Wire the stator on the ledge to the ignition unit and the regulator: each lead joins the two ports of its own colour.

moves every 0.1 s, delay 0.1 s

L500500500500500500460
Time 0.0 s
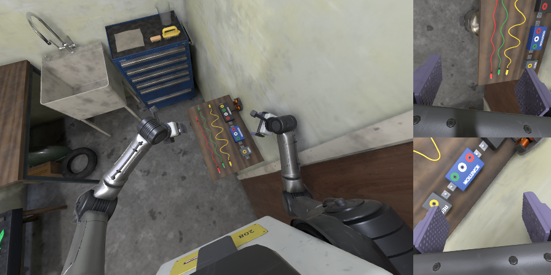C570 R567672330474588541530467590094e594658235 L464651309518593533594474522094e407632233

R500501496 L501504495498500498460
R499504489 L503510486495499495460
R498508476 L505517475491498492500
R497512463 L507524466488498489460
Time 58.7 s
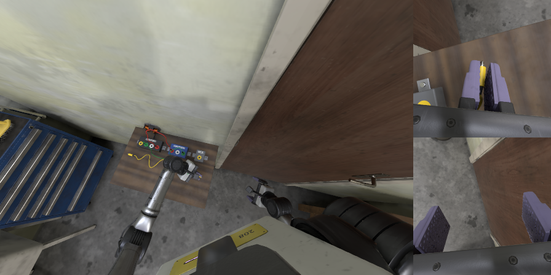C570 R559696250474587541531467589094e582622157 L488696265560576475439524424010e429655201

L498498508514511508500
L499497508514511508500
L499497509514511507500
L498497509515511507500
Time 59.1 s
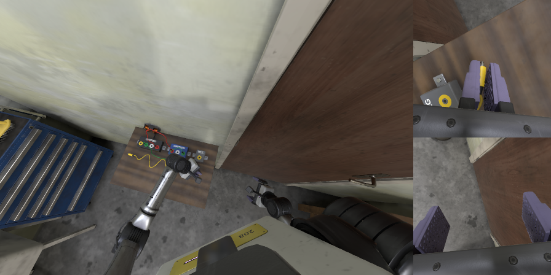C570 R559696250474587541531467589094e582622157 L487695269547587483425530441010e427654205

L498498509514511508500
L498497509514511508500
L499496510514511508500
L499496509514511508500
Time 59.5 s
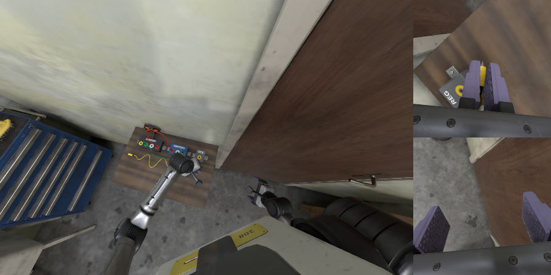C570 R559695250474587541531467589094e582622157 L487694273536593495413531461010e424653207

L499497509514511508500
L498497509514510507500
L498497509514510507500
L499496509514511508500
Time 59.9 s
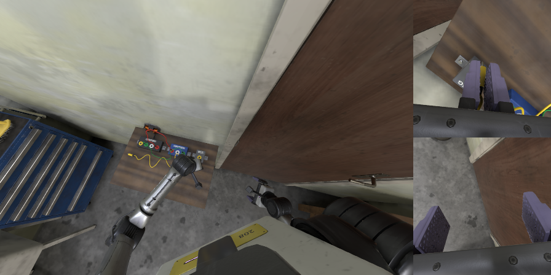C570 R559696250474587541531467589094e582622157 L486692276527596508406528478010e423652208

L500495510515511508500
L499496509514511508500
L499496509514511508500
L499497510514511508500
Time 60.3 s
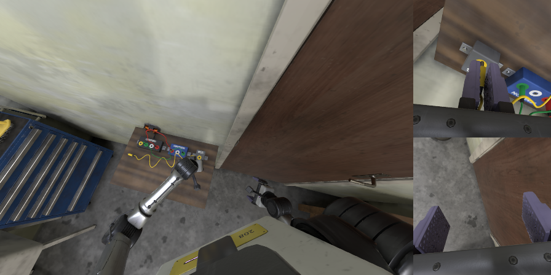C570 R559696249474587541531467589094e582622157 L486691280517595527402518501010e420650210

L500501513514511507500
L502508516513510507500e498497508
L503514518512509506500
L504516516509507505500
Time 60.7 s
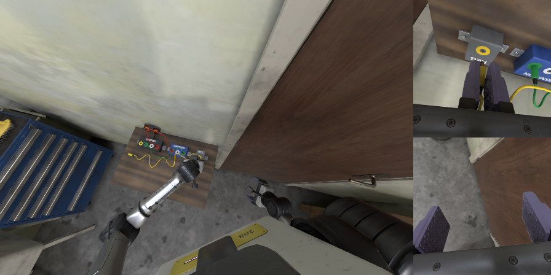C570 R559696250474587541531467589094e582622157 L486692286513589543402505519010e419649213

L502515509506504503500
L501511504
L500506501
hold
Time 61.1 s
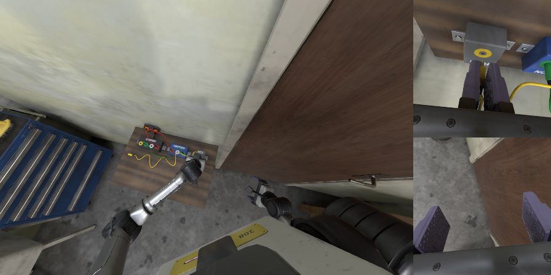C570 R559695250474587541531467589094e582622157 L487698290512586549403500524010e420649213

hold
hold
L500503499
L500506499
L500507500
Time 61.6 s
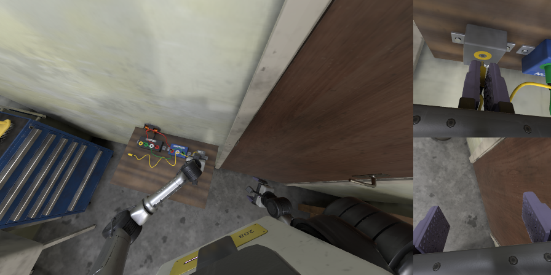C570 R559696250474587541531467589094e582622157 L487698290512587549403500524010e420649213

L500506500
L500506499
L499507498
L499509497
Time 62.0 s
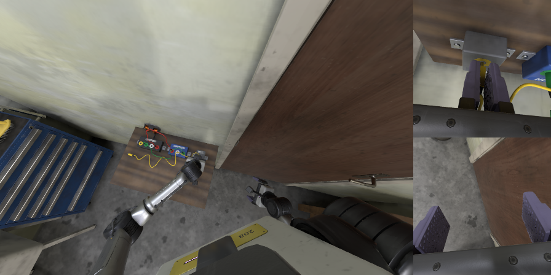C570 R559696250474587541531467589094e582622157 L487701290512586549403500524010e421650213

L499511497
L498512496
L498512495
L498512495
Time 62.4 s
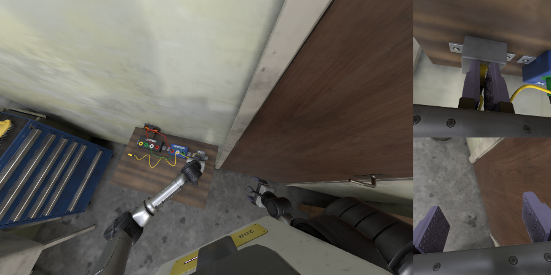C570 R559696250474587541531467589094e582622157 L487703290513585550403500524010e421650211

hold
hold
hold
L499507497
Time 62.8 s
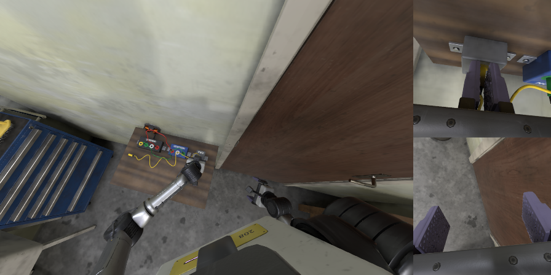C570 R559696250474587541531467589094e582622156 L487703290513585551403500524010e421651211

L499503498
L500501499
L500499500
L500498501
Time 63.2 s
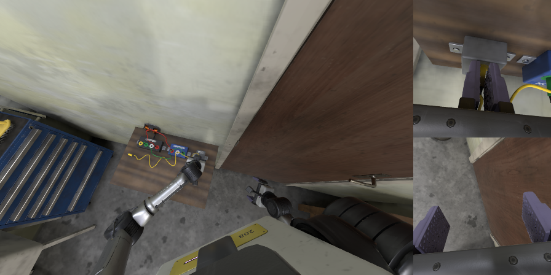C570 R559695250474587541531467589094e582622156 L487702290512586549403500524010e422650212

hold
hold
L500498501500500500516
hold
hold
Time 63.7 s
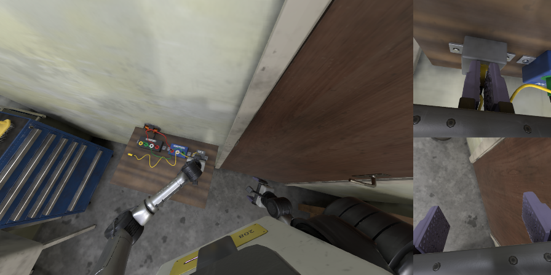C570 R559695250474588541531467589094e582622157 L487702290512587548403500524010e422650213

hold
L500501499
hold
L500499498
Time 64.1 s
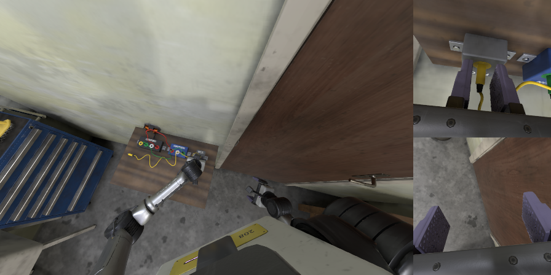C570 R559696250474587541531467589094e582622157 L487702290512587548403500524026e422650213

L499495496
L497490490500501501500
L495483483499503503500e486495495
L493478476497506505500
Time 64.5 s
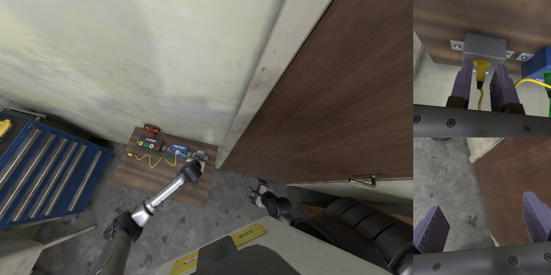C570 R559695250474587541531467589094e582622157 L486699287512587548403499525026e419649211

L489475473495509508500
L482479476494511511500
L473487485493512513500
L465494496493513513500
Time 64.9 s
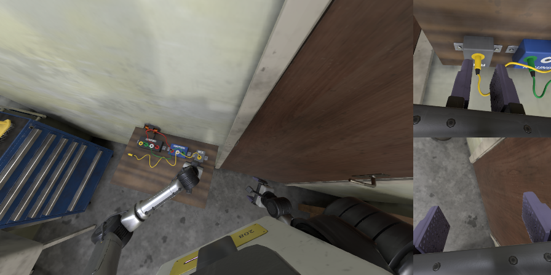C570 R559696250474587541531467589094e582622157 L480690277506591541408489538026e410645211

L459498504493513513500
L457501507492513513500
L457502508492513513500e476478514
L457501508493513513500
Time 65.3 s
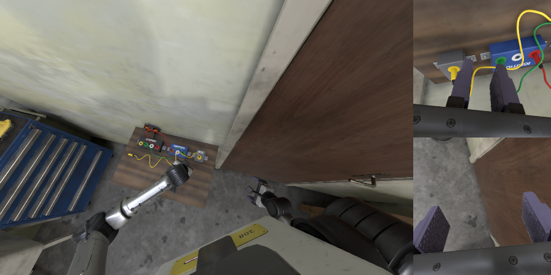C570 R559696250474587541531467589094e582622157 L464689278495595531420478556026e400637216

L456500508493513513500
L457501507493513513500
L457501508493513513500
L456501508493513513500
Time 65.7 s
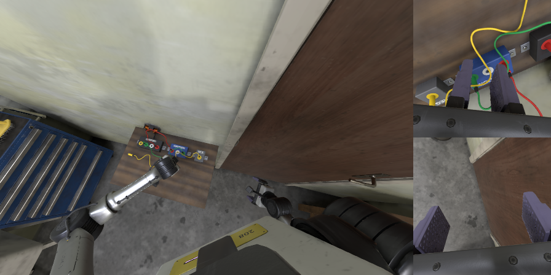C570 R559695250474587541531467589094e582622157 L446690282483596524437471572026e392628219

L456500509493513513500
L457500508493513513500
L457500508493513513500
L457500508493512513500
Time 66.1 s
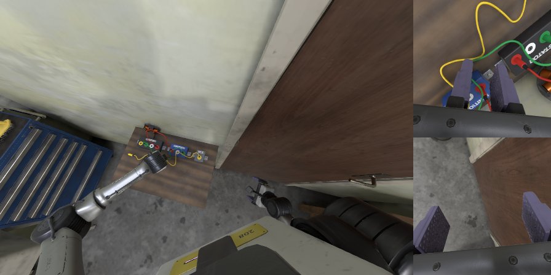C570 R559696250474587541531467589094e582622157 L427690285469593519458469585026e386621221

L457499509493512513500e491483507
L457499509493513513500e491483507
L457500509493513513500
L457500508493513513500
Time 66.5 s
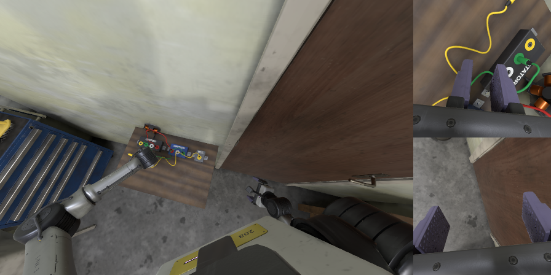C570 R559696250474587541531467589094e582622157 L409690289455588517480472594026e383615224

L457499509494513513500
L457499510494513513500
L457500509493513513500
L461501509493513513500
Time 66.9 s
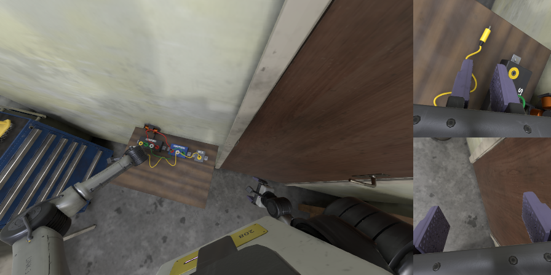C570 R559696250474587541531467589094e582622157 L391690293442580518503480598026e381611225

L466504507493513513500
L477509505494513513500
L487513503494512513500
L496514502495510510500
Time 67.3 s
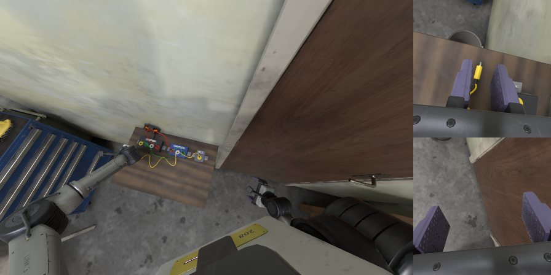C570 R559696250474587541531467589094e582622157 L378692296432570523525492597026e382611227

L499512501496507507500
L500507500498505505500
L500503500499502502500
hold
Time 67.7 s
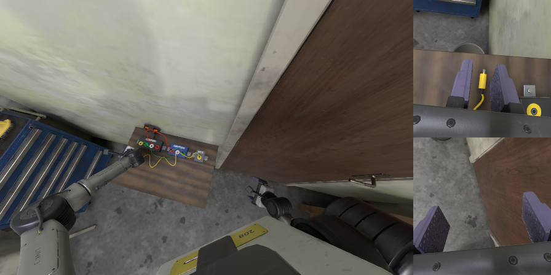C570 R559696250474587541531467589094e582622157 L378696296428564527534500594026e384613229

L500500500
hold
L501503501501500502500
L501508502502499506500
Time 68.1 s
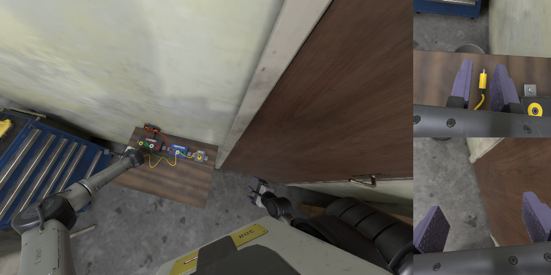C570 R559696250474587541531467589094e582622157 L378696296428564526534500594026e385613229

L503516503503499509500
L504522505504498511500e528521516
L503524505503498510500
L503522504502499506500
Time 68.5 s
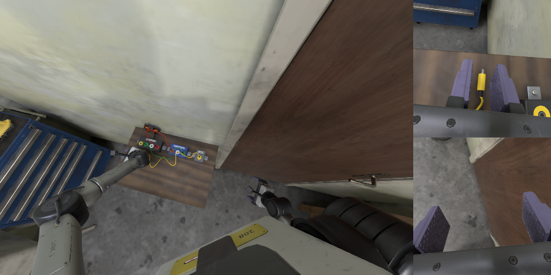C570 R559696249474588541531467589094e582622157 L379704298419553527532500595026e395621234

L502517501
L500510500
L500505500
L500502500
